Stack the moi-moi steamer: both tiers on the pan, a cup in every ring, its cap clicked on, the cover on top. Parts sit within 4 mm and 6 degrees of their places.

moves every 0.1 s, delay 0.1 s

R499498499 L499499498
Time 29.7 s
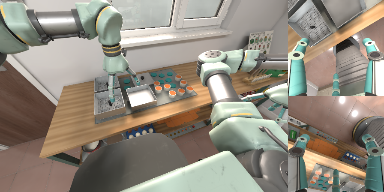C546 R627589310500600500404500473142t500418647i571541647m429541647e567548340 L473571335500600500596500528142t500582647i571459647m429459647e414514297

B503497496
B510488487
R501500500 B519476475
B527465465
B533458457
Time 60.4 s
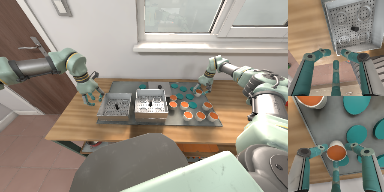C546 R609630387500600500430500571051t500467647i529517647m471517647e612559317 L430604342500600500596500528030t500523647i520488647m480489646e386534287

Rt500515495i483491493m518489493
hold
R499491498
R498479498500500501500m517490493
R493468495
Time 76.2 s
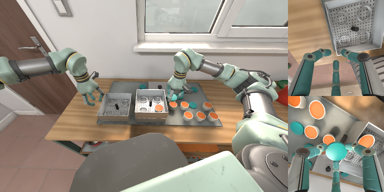C546 R542607351500600500401500517055t500466646i531518646m468519646e604562323 L431604342500600500596500528030t500523647i520488647m480489646e386534287

R476497484500523500500
R476498483499522500500
R476498483500523500500
R476498483500523500500
R476497484500523500500
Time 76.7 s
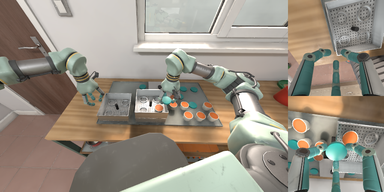C546 R532606344500600500413500549055t500466647i531518646m468518646e596566327 L431604342501600500596500528030t500523647i520488647m480489646e386534287

R476497484500522500500
R478498485500520500500
R484500489500514500500
R492501494
Ri495496499
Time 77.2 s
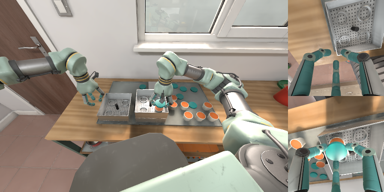C546 R523606338500600500430500571055t500466647i531518646m468518646e589569331 L431604342501600500596500528030t500523647i520488647m480489646e386534287

hold
hold
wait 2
R500499499
R500500499
hold
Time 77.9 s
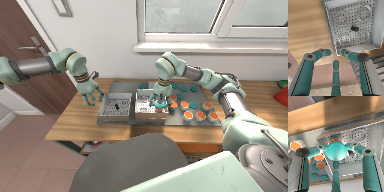C546 R523606338500600500430500572055t500466647i531518646m468518646e589570331 L431604342501600500596500528030t500523647i520488647m480489646e386534287

hold
hold
R501507498
R501516498
R501520497
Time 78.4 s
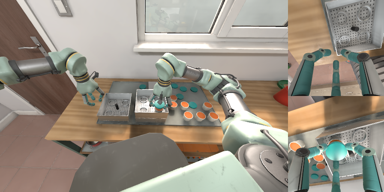C546 R523609338500600500430500572055t500466647i531518646m468518646e589571330 L431604342501600500596500528030t500523647i520488647m480489646e386534287

R501518498
R500513499
R500509499t500503499i495497499m504498499
Rt500501500i498499500m501499500
R500502499t500499500i501500500m499500500
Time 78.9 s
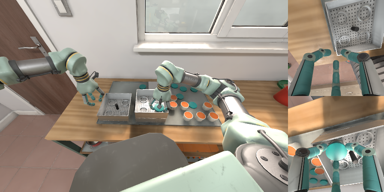C546 R523615338500600500430500572056t500466647i531518647m468519646e590575329 L431604342501600500596500528030t500523647i520488647m480489646e386534287

Rt500498500i502501500m498501500
Rt500497500i503502500m497502500
Rt500497500i503502500m497502500
Rt500496500i502501500m499501500
hold
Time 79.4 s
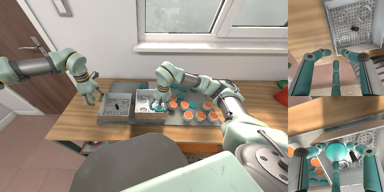C546 R523616338500600500430500572065t500460647i535520647m465520646e590576329 L431604342501600500596500528030t500523647i520488647m480489646e386534287

hold
R499493499
R499488500t500504500i496498500m503498500
R499487500t500507500i494497500m506496500
Rt500504499i495497499m505497499
Rt500503500i498499500m502499500
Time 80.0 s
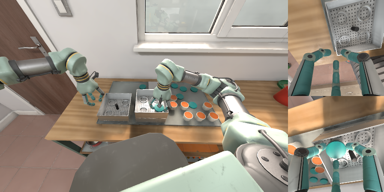C546 R523612338500600500430500572055t500465646i530518646m469518646e590574330 L431604342501600500596500528030t500523647i520488647m480489646e386534287

R500500499t500505500i496498500m504498500
R500504499t500504501m503498501
R500507499t500504500i496498500
R500509499t500502499i497498499m503499499
R500510499t500507498i492495498m508495498
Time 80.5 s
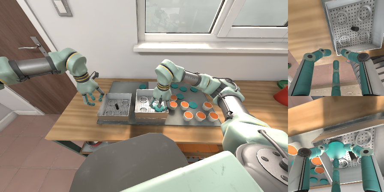C546 R523614339499600500430500572047t500469646i527516646m472516646e590575329 L431604342501600500596500528030t500523647i520488647m480489646e386534288

R500511499500500499500t500511496i487492495m513492495
Rt500512497i486492496m514492496
R500502499t500507498i490495497m510495497
R501495499t500498501i498499500m502500500
R501494499t500493501i504503501m497503501
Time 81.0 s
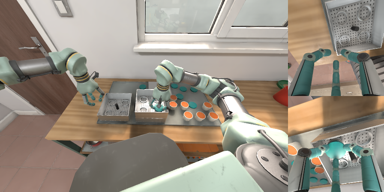C546 R523614339500600500430500572044t500471646i526515646m473515646e589574330 L431604342501600500596500528030t500523647i520488647m480489646e387534288

Rt500492501i505503501m495504501
Ri505504501m495503501
R500497498t500498500i503502500
hold
hold
